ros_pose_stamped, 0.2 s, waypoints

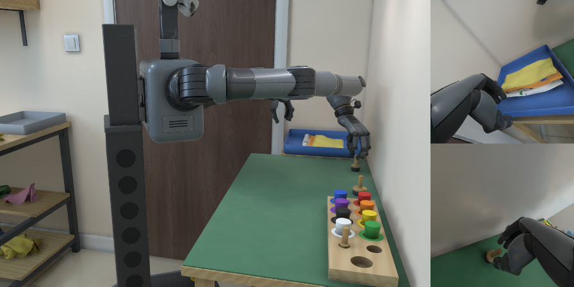R 666 -157 824, 0 0 -100, 7 -100 0, 28, tips 16 24 123, 26 69 125, 6 69 125, -13 40 67. L 571 244 876, 17 -1 -99, -99 4 -17, 37, tips 17 -20 124, 26 -73 125, 6 -73 125, -15 -73 121. Base. Camera -157 -1297 1220, 26 93 -26, 96 -27 -1
right_pose: {position: {x: 0.6658, y: -0.1571, z: 0.8244}, orientation: {x: 0.999, y: 0.036, z: 0.001, w: 0.002}}
right_gripper: {position: 0.0281}
right_thumb: {thumb_x: 0.0164, thumb_y: 0.0245, thumb_z: 0.1234}
right_index: {index_x: 0.0255, index_y: 0.0691, index_z: 0.1250}
right_middle: {middle_x: 0.0056, middle_y: 0.0690, middle_z: 0.1245}
right_ring: {ring_x: -0.0131, ring_y: 0.0404, ring_z: 0.0667}
left_pose: {position: {x: 0.5707, y: 0.2443, z: 0.8758}, orientation: {x: -0.689, y: 0.720, z: -0.059, w: 0.058}}
left_gripper: {position: 0.0366}
left_thumb: {thumb_x: 0.0168, thumb_y: -0.0202, thumb_z: 0.1237}
left_index: {index_x: 0.0259, index_y: -0.0732, index_z: 0.1248}
left_middle: {middle_x: 0.0056, middle_y: -0.0735, middle_z: 0.1247}
left_ring: {ring_x: -0.0149, ring_y: -0.0734, ring_z: 0.1210}
base: {forward: 0.0000, left: 0.0000, turn_left: 0.000}

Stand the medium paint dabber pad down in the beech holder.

right_pose: {position: {x: 0.6662, y: -0.1574, z: 0.8180}, orientation: {x: 0.999, y: 0.035, z: 0.002, w: 0.002}}
right_gripper: {position: 0.0280}
right_thumb: {thumb_x: 0.0165, thumb_y: 0.0241, thumb_z: 0.1234}
right_index: {index_x: 0.0258, index_y: 0.0691, index_z: 0.1250}
right_middle: {middle_x: 0.0056, middle_y: 0.0688, middle_z: 0.1245}
right_ring: {ring_x: -0.0133, ring_y: 0.0399, ring_z: 0.0661}
left_pose: {position: {x: 0.5706, y: 0.2438, z: 0.8761}, orientation: {x: -0.687, y: 0.722, z: -0.059, w: 0.058}}
left_gripper: {position: 0.0368}
left_thumb: {thumb_x: 0.0169, thumb_y: -0.0200, thumb_z: 0.1238}
left_index: {index_x: 0.0263, index_y: -0.0732, index_z: 0.1248}
left_middle: {middle_x: 0.0056, middle_y: -0.0736, middle_z: 0.1247}
left_ring: {ring_x: -0.0153, ring_y: -0.0734, ring_z: 0.1210}
base: {forward: 0.0000, left: 0.0000, turn_left: 0.001}
